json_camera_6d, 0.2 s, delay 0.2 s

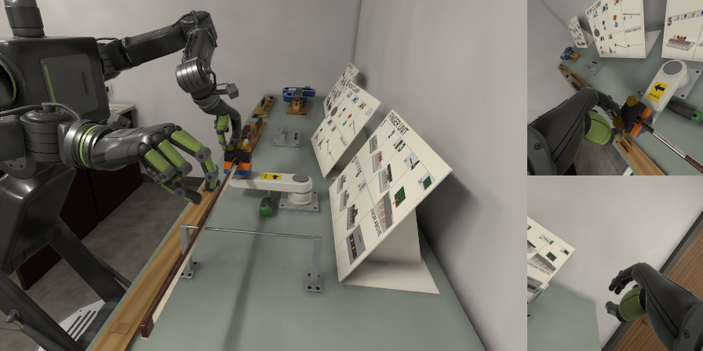R -84 17 436, 69 71 13, 67 -57 -46, 20, tips 15 29 124, 23 64 125, 7 65 125, -10 40 66, -22 39 59. L -97 -87 903, -2 91 42, -55 34 -76, 17, tips 15 -30 124, 24 -63 125, 6 -63 125, -10 -40 64, -21 -39 57. Base. Camera 470, 1 -91 -42
{"right": {"position": [-0.084, 0.017, 0.436], "rotation": [0.253, -0.409, 0.877, 0.675, -0.575, -0.463], "gripper": 0.020, "thumb": [0.015, 0.029, 0.124], "index": [0.023, 0.064, 0.125], "middle": [0.007, 0.065, 0.125], "ring": [-0.010, 0.040, 0.066], "little": [-0.022, 0.039, 0.059]}, "left": {"position": [-0.097, -0.087, 0.903], "rotation": [0.835, 0.242, -0.494, -0.550, 0.339, -0.763], "gripper": 0.017, "thumb": [0.015, -0.030, 0.124], "index": [0.024, -0.063, 0.125], "middle": [0.006, -0.063, 0.125], "ring": [-0.010, -0.040, 0.064], "little": [-0.021, -0.039, 0.057]}, "base": [0.000, 0.000, 0.000]}

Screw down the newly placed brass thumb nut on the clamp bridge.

{"right": {"position": [-0.084, 0.017, 0.436], "rotation": [0.253, -0.408, 0.877, 0.675, -0.575, -0.462], "gripper": 0.020, "thumb": [0.015, 0.029, 0.124], "index": [0.023, 0.063, 0.125], "middle": [0.007, 0.065, 0.125], "ring": [-0.010, 0.040, 0.066], "little": [-0.022, 0.039, 0.059]}, "left": {"position": [-0.099, -0.087, 0.904], "rotation": [0.330, 0.398, -0.856, -0.944, 0.121, -0.307], "gripper": 0.002, "thumb": [0.016, -0.041, 0.121], "index": [0.023, -0.057, 0.124], "middle": [0.006, -0.057, 0.123], "ring": [-0.010, -0.040, 0.059], "little": [-0.021, -0.040, 0.053]}, "base": [0.000, 0.000, 0.000]}
